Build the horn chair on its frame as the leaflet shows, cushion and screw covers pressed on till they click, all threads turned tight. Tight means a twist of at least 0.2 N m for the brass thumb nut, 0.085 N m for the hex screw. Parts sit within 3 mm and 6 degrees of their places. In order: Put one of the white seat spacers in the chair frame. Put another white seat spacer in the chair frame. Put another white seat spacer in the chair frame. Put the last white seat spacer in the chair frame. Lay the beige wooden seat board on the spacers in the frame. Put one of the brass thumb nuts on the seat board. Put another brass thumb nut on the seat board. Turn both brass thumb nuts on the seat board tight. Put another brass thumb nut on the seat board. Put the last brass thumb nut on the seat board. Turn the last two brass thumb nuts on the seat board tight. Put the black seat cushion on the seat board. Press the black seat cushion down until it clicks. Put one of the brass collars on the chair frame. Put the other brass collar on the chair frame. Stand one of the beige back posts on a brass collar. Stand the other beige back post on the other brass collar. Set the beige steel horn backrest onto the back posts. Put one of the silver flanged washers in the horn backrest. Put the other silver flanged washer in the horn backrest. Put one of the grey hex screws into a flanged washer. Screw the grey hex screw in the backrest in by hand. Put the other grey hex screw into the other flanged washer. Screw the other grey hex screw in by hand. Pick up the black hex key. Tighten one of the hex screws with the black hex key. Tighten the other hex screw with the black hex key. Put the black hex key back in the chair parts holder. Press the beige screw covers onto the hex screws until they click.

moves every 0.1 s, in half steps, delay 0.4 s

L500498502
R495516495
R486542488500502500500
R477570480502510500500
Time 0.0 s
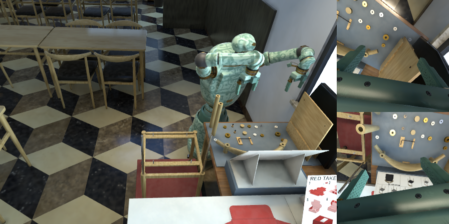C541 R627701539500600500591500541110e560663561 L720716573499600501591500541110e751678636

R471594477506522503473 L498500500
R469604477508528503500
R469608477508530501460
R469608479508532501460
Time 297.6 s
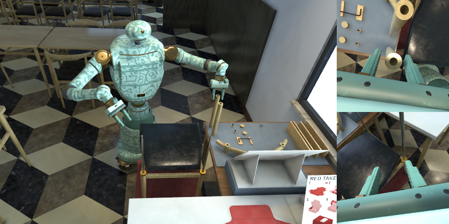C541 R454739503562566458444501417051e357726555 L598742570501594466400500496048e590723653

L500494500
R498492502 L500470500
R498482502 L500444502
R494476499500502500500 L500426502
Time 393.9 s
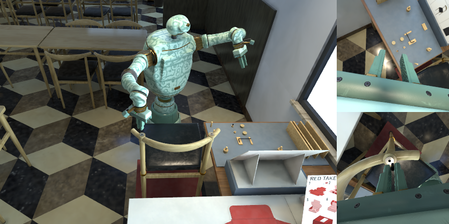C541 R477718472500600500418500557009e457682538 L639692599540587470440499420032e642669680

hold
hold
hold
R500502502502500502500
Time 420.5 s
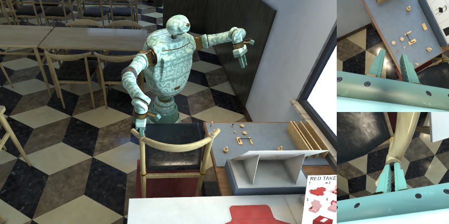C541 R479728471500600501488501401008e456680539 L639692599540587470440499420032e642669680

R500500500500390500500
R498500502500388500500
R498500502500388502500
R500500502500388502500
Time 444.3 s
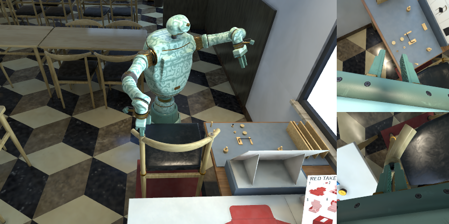C541 R479728471500600500526500597009e456686538 L639692599540587470441499420032e642669680

R500498502500606498500
R501498504500608500500
R502498502500608500500
R502498502500608498500
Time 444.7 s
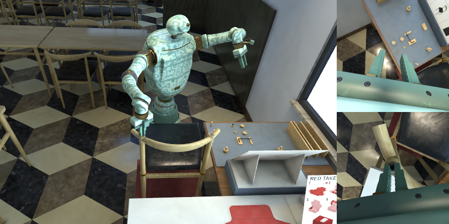C541 R479728471500600500588500548009e456684538 L639692599540587470440499420032e642669680

R502498500500606498500
R504498501500608498500e499488504
R504498501500608500500
R504498501498606500500
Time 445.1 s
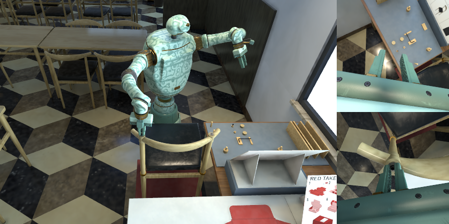C541 R479728471500600500595500470009e456683539 L639692599540587470440499420032e642669680

R504498501498608500500
R502498498498608498500
R502498498498600498500
R502498498498562500500
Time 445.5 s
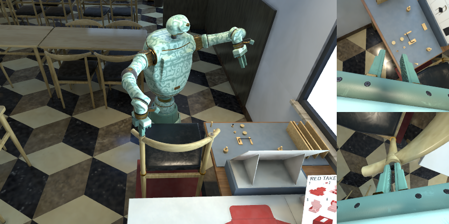C541 R479728471499600501545501411009e456681539 L639692599540587470440499420032e642669680

R500498498500522500500e502490500
R500498500
hold
hold
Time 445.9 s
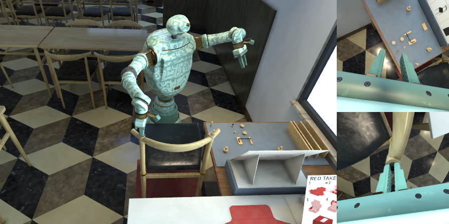C541 R479728471500600500480500402009e456679539 L639692599540587470440499420032e642669680

R500498500498500500511
hold
hold
hold
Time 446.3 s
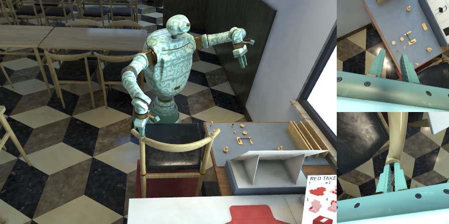C541 R479728471500600501478501402008e456678539 L639692599540587470440499420032e642669680

R500498500500492500500
R500498500500454500500
R500500502500416500500
R498500502500398500500
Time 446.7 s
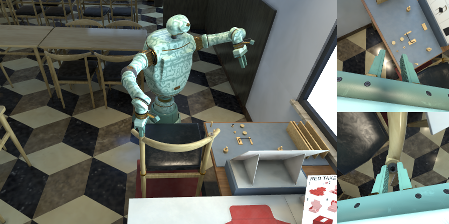C541 R479728471500600500478500403019e456678539 L639692599540587470440499420032e642669680

R498500502500394500500
R498498500500394502500
R500500502500392502500
R500500502500392500500
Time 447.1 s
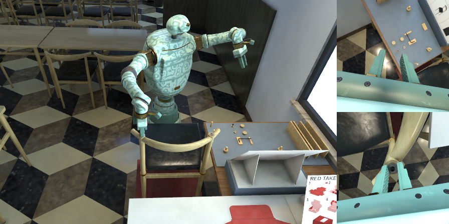C541 R479728471501600500530500405019e455680539 L639692599540587470440499420032e642669680

R500500502500392500500
R500498500500394502500e504502499
R500498500500394502500
R500498502500394500500
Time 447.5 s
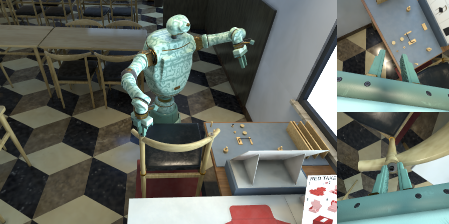C541 R479728471501600500590500456019e455682539 L639692599540587470440499420032e642669680

R500500502500394500500
R500500500500394500500
R500500500500392502500
R500500502500392502500
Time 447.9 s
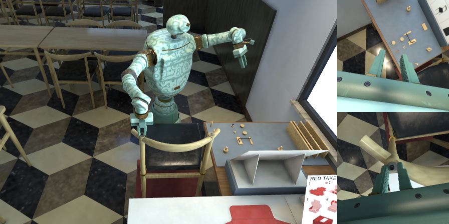C541 R479728471501600500594499534019e455684539 L639692599540587470440499420032e642668680

R500498502500394500500
R498498502500394500500e498502502
R500500500500394500500
R500500500500394500500
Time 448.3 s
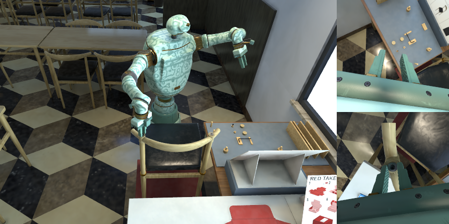C541 R479728471500600500540500592019e456686538 L639692599540587470440499420032e642668680

R500498502500394500500
R498498502498392500500
R500498500498392500500
R500500500500394500500
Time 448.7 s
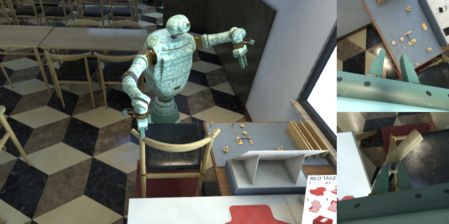C541 R479728471501600501462499593019e457687538 L639692599540587470440499420032e642669680

R500500502500394500500
R500500502498394500500
R500498502498400500500e498500498
R500500500500438502500
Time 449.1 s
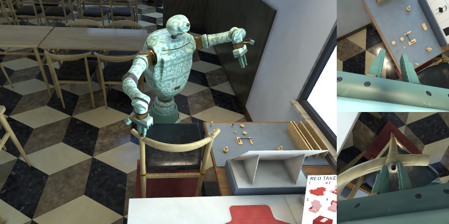C541 R479728471501600501407500537019e457689538 L639692599540587470440499420032e642669680

R500498500500478500500
hold
R498498502500500500500
hold
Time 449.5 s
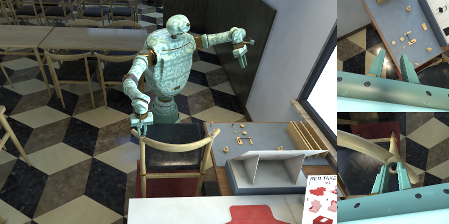C541 R479728471500600500404500472019e457689538 L639692599540587470440499420032e642668680

R500500500500508500500
R500500500500546500500
R500498500500584500481
R500498502500602500500
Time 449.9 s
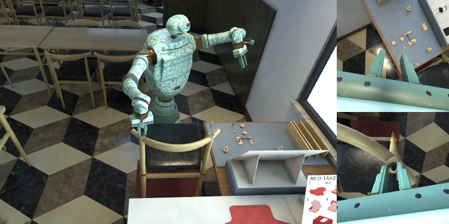C541 R479728471500600500405500470019e457690538 L639692599540587470440499420032e642668680

R500498502500608500500
R502498500500608500500
R502498500500606500500
R504498501500606500500
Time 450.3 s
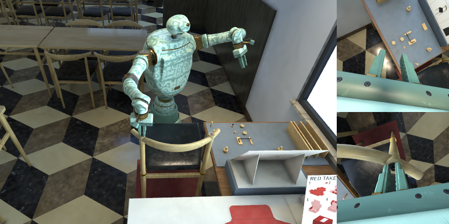C541 R479728471500600500402500522009e457689538 L639692599540587470440499420032e642668680

R504498501498608498500e494490499
R502498500498610498500
R500498500500608498500
R500498500500606500500
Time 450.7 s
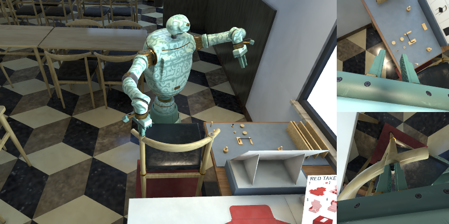C541 R479728471500600501448499585009e457688538 L639692599540587470440499420032e642668680

R500498500500606500500
R500498500500606500500e502486502
R500498502500608498500
R500498502500608498500
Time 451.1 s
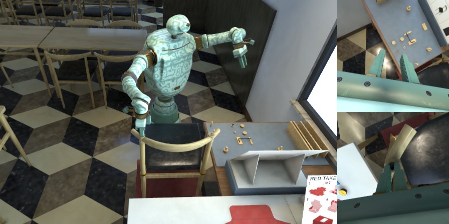C541 R479728471500600500526500597009e456686538 L639692599540587470440499420032e642668680

R500498502500608498500
R502498502500608500500
R502498502500606500500
R502498502500606498500
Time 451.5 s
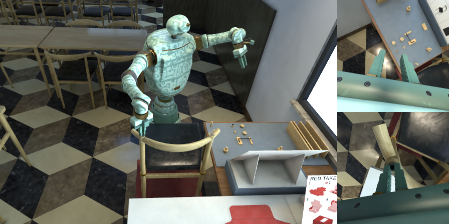C541 R479728471500600500588500548009e455684538 L639692599540587470440499420032e642669680

R502498502500608498500
R504498501500608498500e502486502
R504498501500608498500
R504498501500608498500
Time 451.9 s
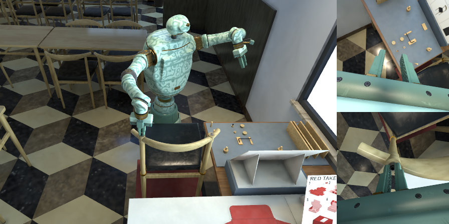C541 R479728471500600500595500470009e455683539 L639692599540587470440499420032e642669680

R502498498500608500500
R502498498498608500500
R502498498498600500500
R502498498498562500500
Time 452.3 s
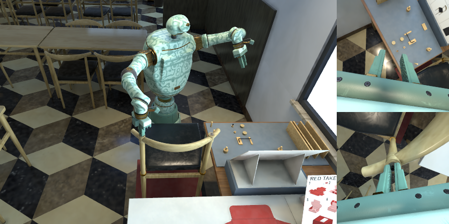C541 R479728471500600501545501411009e456680539 L639692599540587470440499420032e642668680

hold
hold
hold
R500496500500500498512
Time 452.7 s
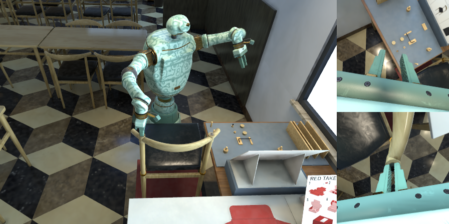C541 R479728471500600501479501402009e456679539 L639692599540587470440499420032e642668680

hold
hold
hold
R500484502
R500456502
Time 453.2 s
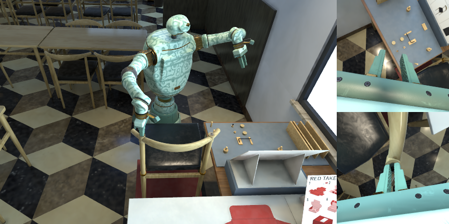C541 R479728471501600501478501403020e456679539 L639692599540587470440499420032e642668680

R505440505500482500500
R516444513500452500500e511470506
R525462520500426502506e497480508
R529480523500410502500
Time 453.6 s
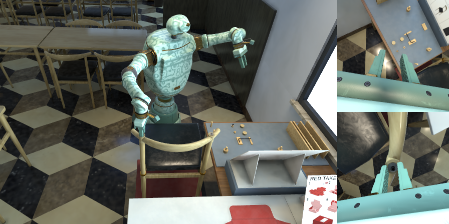C541 R479725471501600501478501402020e457678539 L639692599540587470440499420032e642668680

R531494523500404500500
R533500525500402500500
R534504529500404500500
R538506530500402500500
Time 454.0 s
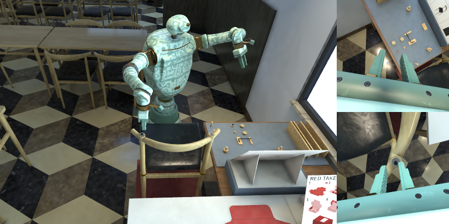C541 R484715474500600500519500402026e457674540 L639692599540587470440499420032e642669680

R542510531502402500500
R544512533502402500500
R547516535500402500500
R551518538500402500500
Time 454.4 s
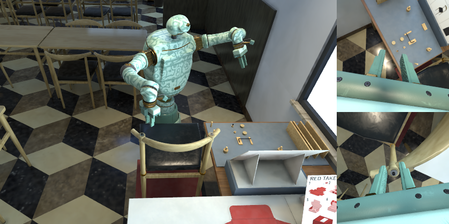C541 R491715479500600499580500440026e454676540 L639692599540587470440499420032e642669680

R553522540500402500500
R556524543502402500500
R562528546502404500500
R567532551500404500500
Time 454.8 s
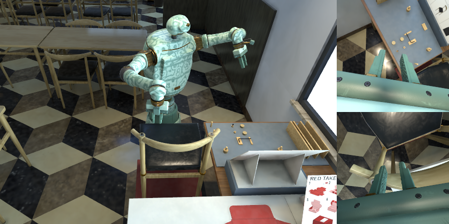C541 R501719486500600500599500510026e454680539 L639692599540587470440499420032e642669680

R575538556500404498500
R582542561500408498500
R584546563500418500500
R582546563500430500500
